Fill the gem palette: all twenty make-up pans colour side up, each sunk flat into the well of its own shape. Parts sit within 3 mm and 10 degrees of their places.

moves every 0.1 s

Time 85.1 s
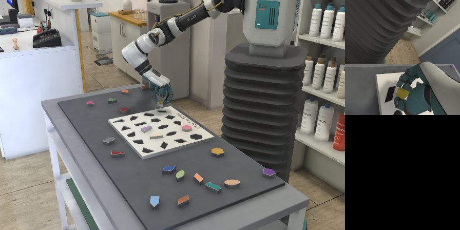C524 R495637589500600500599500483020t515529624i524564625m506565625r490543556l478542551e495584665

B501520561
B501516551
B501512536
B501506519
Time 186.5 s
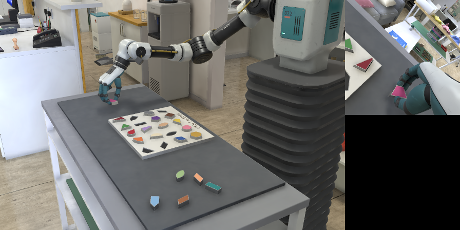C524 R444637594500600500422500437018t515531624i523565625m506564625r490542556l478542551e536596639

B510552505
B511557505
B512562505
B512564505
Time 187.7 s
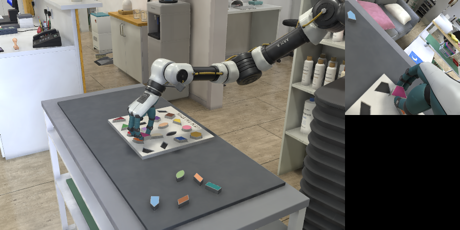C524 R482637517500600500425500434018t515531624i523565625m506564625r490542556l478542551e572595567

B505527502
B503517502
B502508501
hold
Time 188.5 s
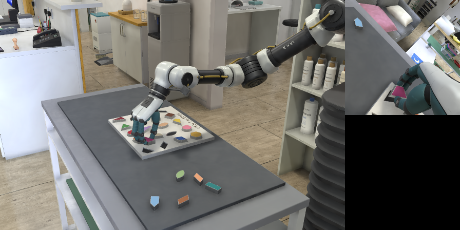C524 R485637511500600500425500434018t515531624i523565625m506564625r490542556l478542551e576596559

hold
hold
hold
R500501502
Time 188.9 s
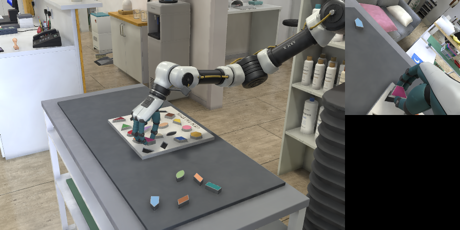C524 R485637511500600500425500434018t515531624i523565625m506564625r490542556l478542551e576596559

R499505503
R498509504
R498510504500499499500
R499511503
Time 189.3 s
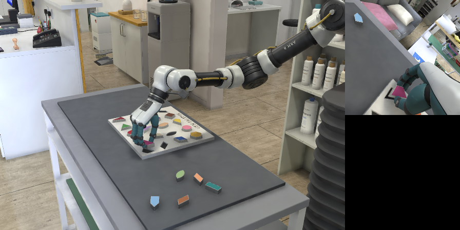C524 R484642513501600500426501433018t515531624i523565625m506564625r490542556l478542551e576596558

R500511501500500500500
R501509500
R502505500
R502502500
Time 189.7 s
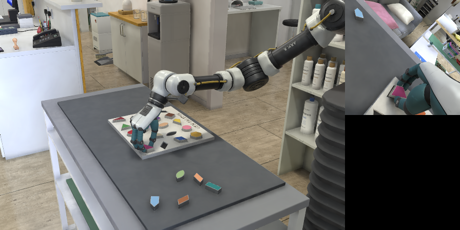C524 R483645513500600500426500433018t515531624i523565625m506564625r490542556l478542551e576597557

R501501500
hold
hold
Rt501509498i500495499m500496499r500501500
R501498499t500503500i500498500m500499500
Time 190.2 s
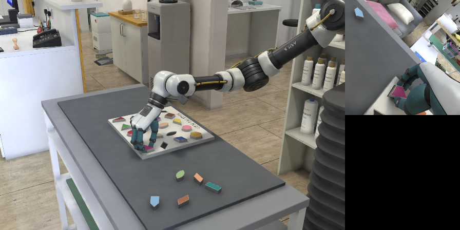C524 R483646513500600500426500433019t515531624i524565625m506565625r490542556l478542551e576597556

R501497499t500499500i500501500m500501500r500499500
R502495500t500497500i499503500m500503500r500499500
R502490500t500497500i500503500m500503500
R502485499
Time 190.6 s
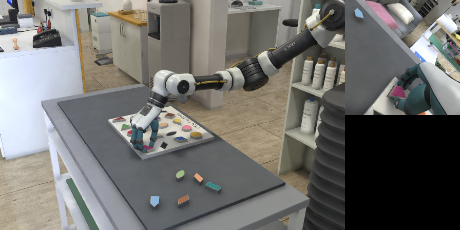C524 R483644513500600500425500433024t515528624i523568625m506567625r490541556l478542551e576597557

R506484494t500497500r500500503l500500502
R512485489500499500500m500501500r500499503l500499503
R522487479500498500500r500499507l501498506
R531490470500497500500t500499500l500499504
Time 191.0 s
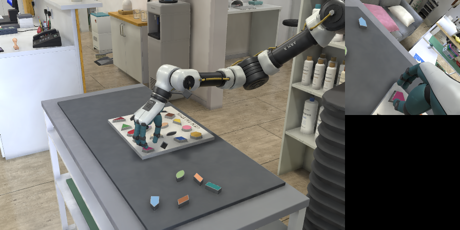C524 R487639509500600500426500432028t515525624i524569625m506569625r490540560l478540554e577597559

R541492459500497500500t500499500r500500503l500500502
R548493451500496500500r500500502l500500502
R551494448500496500500r500500502
R551494447500496500500r500500502
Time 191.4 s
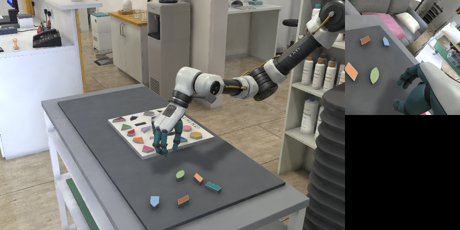C524 R505637490500600500430500429029t515525624i524569625m506569625r490540564l478540558e585607553

R551496448500496500500r500500502l501500501
R550498448499495500500
R545500454500496500500l500500501
R538502461500497499500l500499501
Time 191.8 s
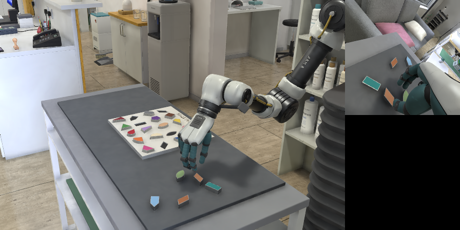C524 R524636470499600500434500425029t515525624i524569625m506569625r490540566l479540559e599619532

R529505471500498499500
R520507480500498500500
R511509490
R504509497
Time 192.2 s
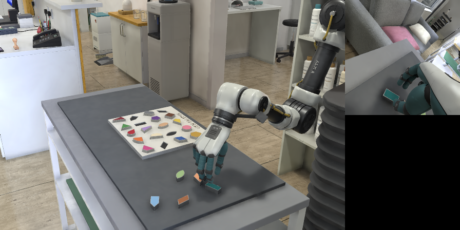C524 R533639461500600500436500423029t515525624i524569625m506569625r490540566l478539559e608621521

hold
R501501500
hold
hold
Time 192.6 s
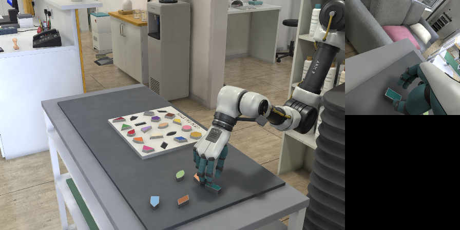C524 R533641461500600500436500423029t515525624i524569625m506569625r490540566l478539559e609622521

hold
R502504501500499500500
R503509502
R503513502500499500500
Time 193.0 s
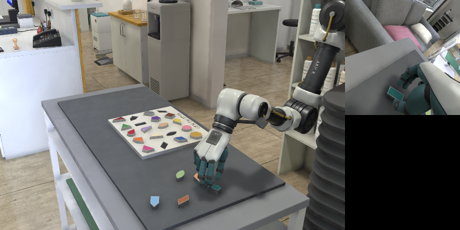C524 R533644461500600500436500423029t515525624i524569625m506569625r490540566l478539559e609622522

R502512500t500505500i500495500m500495500
R501509499
R501504499i500495500m500495500
R501501500t500504500i500495500m500495500
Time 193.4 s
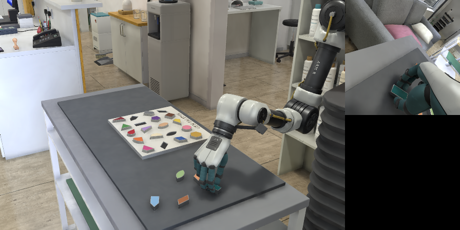C524 R534648461500600500437500422019t515529624i524563625m506564625r490540566l478539559e611622523

R501500500t500504500i500496500m500496500
Rm500497500
Rt500503499m500498499
Rt501508498i499496499m500496498r500500498l500501498
Rt501513496i499493498m499494497r500500497l501500497
Rl501501497
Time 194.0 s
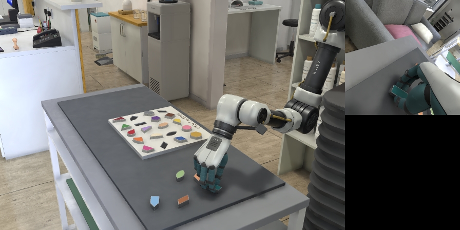C524 R533648461500600500437500423014t515531624i524561626m506561625r490540564l479539557e611622523

Rt501514496i499492498m499493498r500500497l501501498
R501498500r500500497l501500498
R501495500m500493497l500500498
R501491500r500500497l500500498
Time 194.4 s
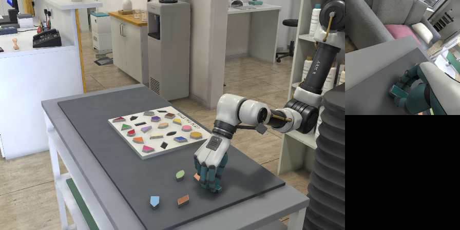C524 R534647462500600500437500423014t515531624i524560626m506561625r490540561l479540554e611622523

R501486499
R501483500t501513497i499494498m500494498r500501497l500501498
R498483505500503500500l500501498
R494484512500507500500t501512497r500501498
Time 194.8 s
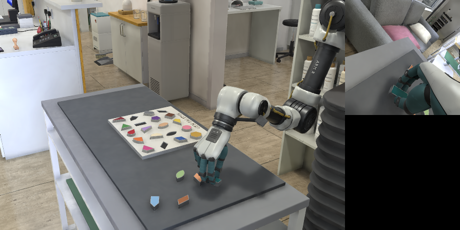C524 R533641463500600500435500424014t515531625i524560626m506561625r490541558l478541552e609622523

R488487523500513500500t501511497m500495498r500501498l500501499
R482490533500518500500t501509497i499495498l500501499
R475492545500524500500t501508497i499496498m500496498r499501499
R470493552500529500500t501507498r499502500
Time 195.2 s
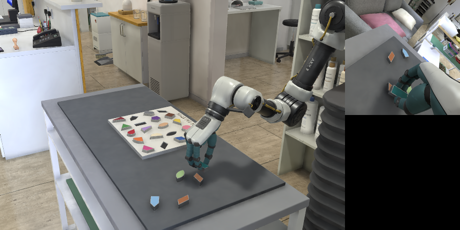C524 R524638478500600500416500445015t515531624i524560625m507561625r490542556l478542551e604621533

R468493557501531500500t501510497
R468493557501532500500t501514496i499494498m499494498r500501500
R468493556500532500500t501515496i499493498
R468494557500532501500
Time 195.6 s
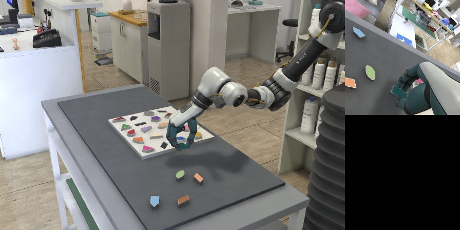C524 R511636501501600500401501486014t515531624i524561625m506561625r490543556l478542551e595614551

R468494557501531501500m500493497
R468494558501532500500
R467496557500533500500
R468497557500532500500
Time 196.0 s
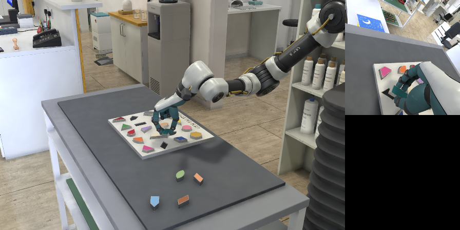C524 R498635524501600499405501530014t515531624i524560625m507561625r490543556l478542551e587604562

R467498557501532501500
R468498556501532501500
R468499557501532500500
R468500556500531500500
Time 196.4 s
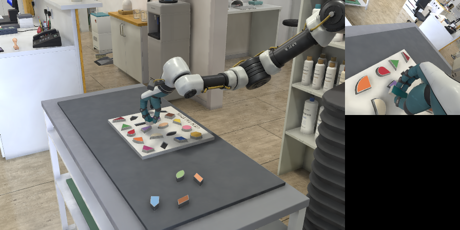C524 R484635548501600500427501568014t515531624i524560625m507561625r490543556l478542551e579598562

R472501550500528500500
R477503541501524501500
R484505529501517501500
R490507518501511500500
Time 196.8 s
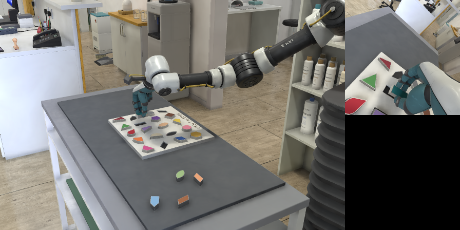C524 R475637564500600499451501587014t515531624i524560625m507561625r490543556l478542551e570592552

R496508508
R500508502
R502505500501500501500
hold
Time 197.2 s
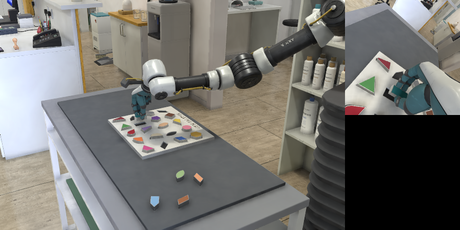C524 R474640565500600500453500588014t515531624i524560625m507561625r490543556l478542551e568592548

hold
hold
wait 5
R502500498499501500500
R501503498
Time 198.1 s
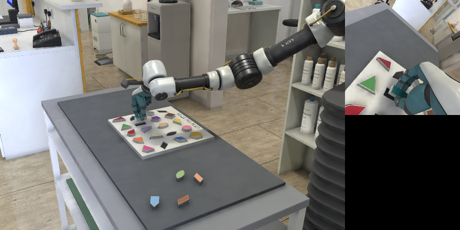C524 R474641564500600500454500589014t515531624i524560625m507561625r490543556l478542551e568592548

R501507498
R501509499
R502508500
R502504500t502514496r500500499
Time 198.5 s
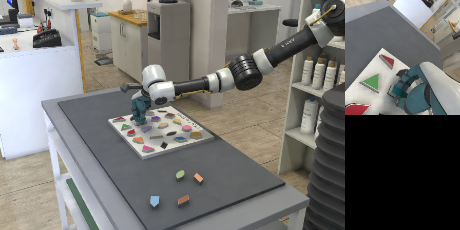C524 R474645564500600500454501589014t515531624i524560625m507561625r490543556l478542551e568592546

R502502500
R502501500
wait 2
Rt501507498i499496499m499497499
R502498500t499500500i500499500m500499500
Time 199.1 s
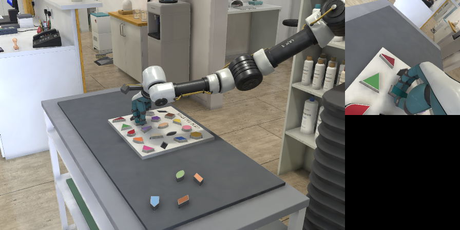C524 R474646564500600500454500589014t515531624i524561625m507561625r490543556l478542551e568592545

R502497500t500498500i500502500m500502500
R502495500t500496500i500504500m500504500
R502490500i500504500m500504500
R502485499i500504500m500504500r500500501
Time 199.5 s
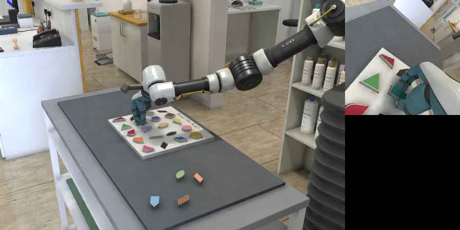C524 R474645564500600500454501589021t515527624i524564625m507564625r490543556l478542551e568592546

R504483494r500499502l500499501
R507484486t500498500i500504500m500503500r500498506l501498505
R510487474501499500500r500499504l500498504
R514490461500498500500l501498506
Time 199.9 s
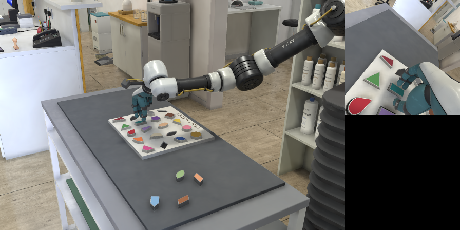C524 R476639559500600500453500588027t515526624i524568625m507568626r490541561l478540555e569593547

R518492448500498500500r500498503
R521493439500498500500r500498504l501500504
R522493434500497500500l500500502
R522493434500497500500r500500502
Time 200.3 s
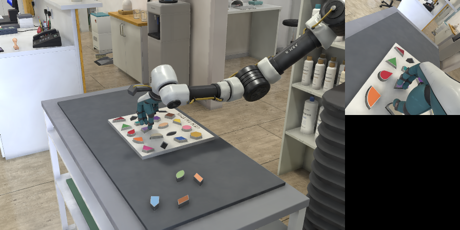C524 R483637536500600500450500587028t515525624i524569625m507568626r490539564l479539559e573600537

R522493434500497500500
R523494434500497500500r500501501
R522495435500497500500
R523497434499497499500
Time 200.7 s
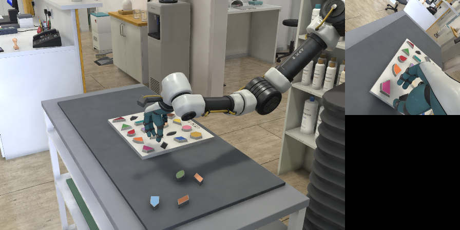C524 R492635509500600501447499585028t515525624i524569625m507568626r490540566l478539560e578604519

R522498434499497499500
R522500435500497500500
R523501434500497500500
R523501434500497500500
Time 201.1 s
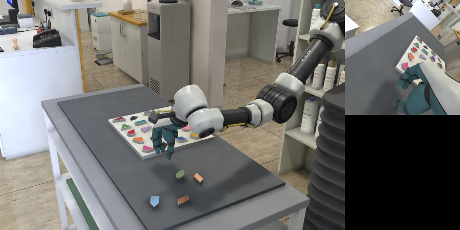C524 R500635483500600500444500583028t515525624i524569625m507568626r490540566l478539560e584602500

R522500434500497500500
R521501436499497500500
R520502443499498500500
R517503451500498500500
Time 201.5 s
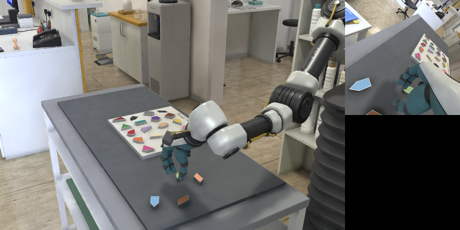C524 R508637457500600500440500580028t515525624i524569625m507568626r490540566l478539560e589595483

R513504464500498500500
R509506476
R506508488
R503508496
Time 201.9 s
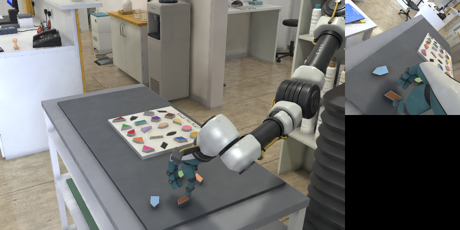C524 R512639446500600501439500579028t515525624i524569625m507568626r490540566l478539560e590588476

R502505500
hold
hold
R501498500
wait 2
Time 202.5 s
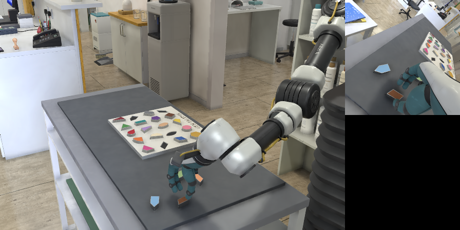C524 R512641446500600500439500579028t515525624i524569625m507568626r490540566l478539560e590588476

R502503501
R503509502500499501500
R503513502
R503512501t500505500i499495500m500494500
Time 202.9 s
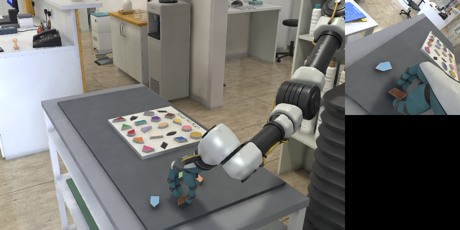C524 R512646446500600500438500579028t515525624i524569625m507568626r490540566l478539560e590590477

R502508500
R501504500t500505500i500495500m500494500
R501501500t500504500i500495500m500495500
Rt500504500i500495500
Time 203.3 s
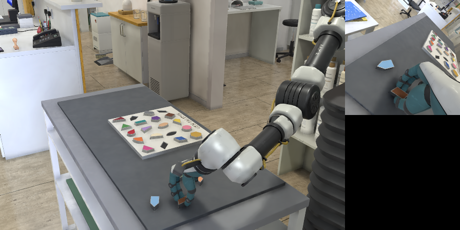C524 R512648446500600500438500579016t515530625i524562626m507561626r490540566l478539560e590589477

Rt500501500i500499500m500499500
R502499500t500506498i500498499m499497498r500500499l500500499
Rt501511496i499496498m499494497r500500497l501500497
Rt501514496i499494498m499493497
Rt501513496r500500497l501501497
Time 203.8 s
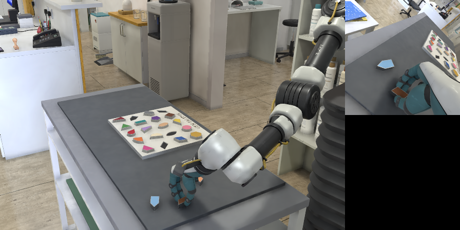C524 R512648446500600500438500579013t515532624i524561625m506560625r490540563l479539557e590589477

R501496501i499493498m500493497r500500497l501501497
R501493501
R501488500r500500497l500500498
R502484500
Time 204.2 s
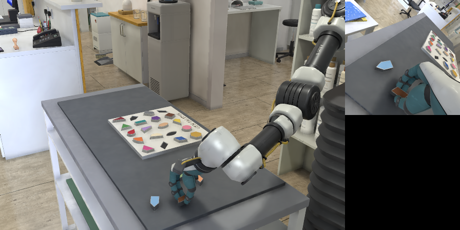C524 R512646446500600500438500579013t515532624i524561625m506560625r490540560l479540554e590590477

R501483503500499500500r500501497l500500498
R500483509500498500500
R497485520500495500500
R495488531500492500500i499494498r499501499l500501499
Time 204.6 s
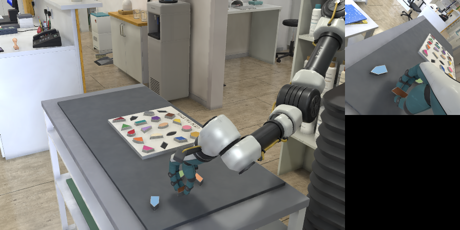C524 R511640450500600500436500577013t515532624i524561625m506560625r490541557l479540552e592594480

R493491544500489500500
R491492555500487500500
R490493562500485500500r500501499l500501499
R489493564500484501500
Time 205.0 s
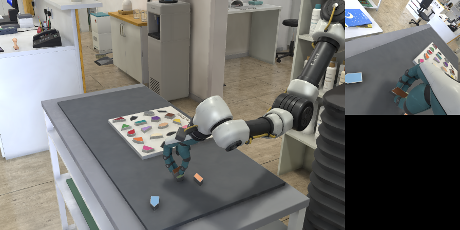C524 R508638470500600500424501564013t515532624i524561625m506560625r490542557l478541551e593607497

R489493563500484501500
R489492563501484500500
R489493563501484500500
R489496563500484500500
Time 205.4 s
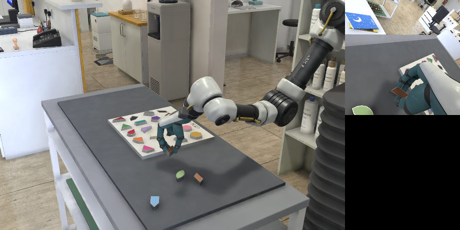C524 R503636496500600500411500546013t515532624i524561625m506560625r490542556l478542551e591614524

R490498559500485500500
R491499552500486500500
R494501540500489500500
R496504528500493500500
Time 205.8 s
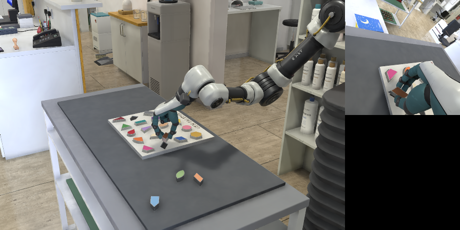C524 R499636517500600500404500528013t515532624i524561625m506560625r490542556l478542551e588608555

R498507516500496500500
R499509507
R500508502
hold
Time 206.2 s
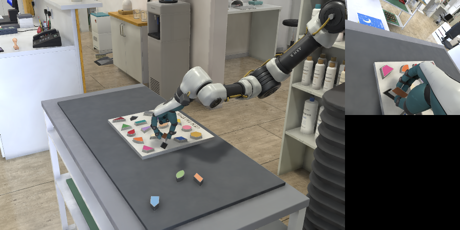C524 R498640522500600500403500524013t515532624i524561625m506560625r490542556l478542551e588606561

hold
Rt500513496r500501500
hold
hold
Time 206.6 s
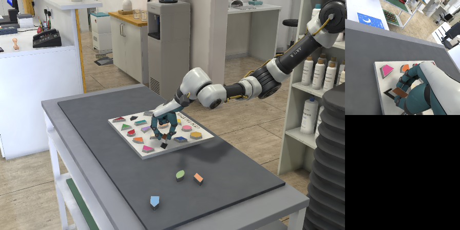C524 R498640522500600500403500524013t515532624i524561625m506560625r490543556l478542551e589606561

hold
hold
R500498499
hold
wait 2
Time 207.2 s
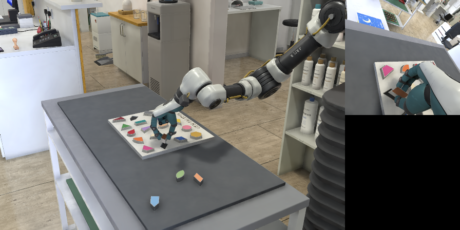C524 R498640522500600500403500524013t515532624i524561625m506560625r490543556l478542551e588606560

R501501499
R500504499
R500508499
R500510499
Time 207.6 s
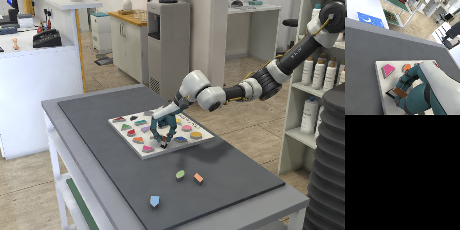C524 R497643522500600500403500524013t515532624i524561625m506560625r490543556l478542551e589607559

R501509500
R501506500
R501502500
R501501499
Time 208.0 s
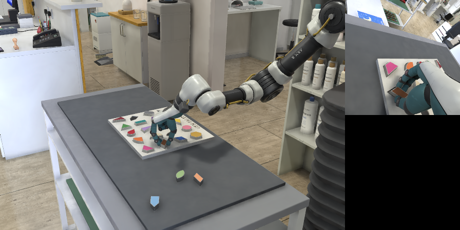C524 R497646522500600500403500524013t515532624i524561625m506560625r490543556l478542551e590608558

hold
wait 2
R501499500t500506498i500497499m500496498
R501498500t501500500i500500501m500499500
R501497500t500498500i500502500m500502500
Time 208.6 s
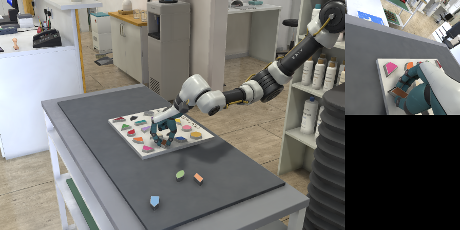C524 R497646522500600500403500524014t514531624i524561625m506561625r490543556l478542551e590608558

R501495500t500496500i500505500m500504500
R501491500m500504500
R501486498t500499500m500504500r500500501l500500501
R501484493t500499500r500498503l500499504
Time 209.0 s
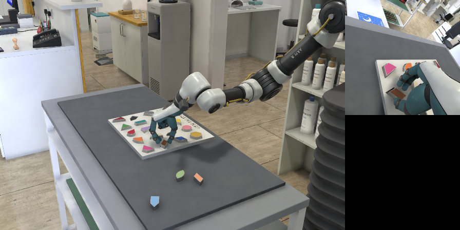C524 R498643522500600500403500524022t514528624i524566625m506565625r490543556l478542551e589607559

R500484485500499501500t500495500i500505500m500506500r500497504l500499503
R499488474500498500500r500498506l501498505
R499490462500497500500i500504500l500500503
R498493450500496500500t501498500l500500503
